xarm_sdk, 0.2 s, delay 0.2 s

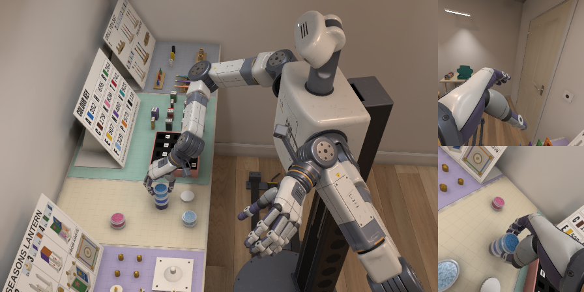R 496 -127 885, 0 0 -100, 99 -11 0, 42, tips 15 17 124, 24 74 125, 6 74 125, -10 43 55, -22 42 51. L 373 466 1403, 81 18 -56, -10 -90 -43, 96, tips 15 12 123, 21 -106 124, 4 -106 125, -13 -107 122, -28 -104 102. Base. Camera 575 1041 2192, -17 -71 -69, -98 20 3
right.set_servo_cartesian([496.4, -127.3, 884.9, 179.8, -0.3, 83.9])
right.set_gripper_position(371)
right.move_thumb(14.8, 17.0, 124.1)
right.move_index(24.1, 73.8, 125.2)
right.move_middle(5.8, 74.1, 125.1)
right.move_ring(-10.2, 43.4, 55.5)
right.move_little(-22.1, 42.1, 50.8)
left.set_servo_cartesian([372.6, 465.6, 1403.1, -142.4, -45.5, -34.9])
left.set_gripper_position(850)
left.move_thumb(15.0, 12.0, 123.1)
left.move_index(21.1, -105.6, 124.2)
left.move_middle(4.0, -106.2, 125.3)
left.move_ring(-12.6, -106.9, 121.5)
left.move_little(-28.2, -104.4, 102.2)
base.move(0.0, 0.0, 0.0)

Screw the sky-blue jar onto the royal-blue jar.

right.set_servo_cartesian([496.0, -128.3, 883.9, 180.0, -0.1, 83.8])
right.set_gripper_position(421)
right.move_thumb(14.9, 13.2, 124.4)
right.move_index(24.0, 77.3, 125.4)
right.move_middle(5.8, 77.5, 125.5)
right.move_ring(-10.3, 43.7, 55.3)
right.move_little(-21.7, 42.1, 50.8)
left.set_servo_cartesian([374.0, 465.6, 1402.7, -142.4, -45.4, -34.9])
base.move(0.0, 0.1, 0.0)
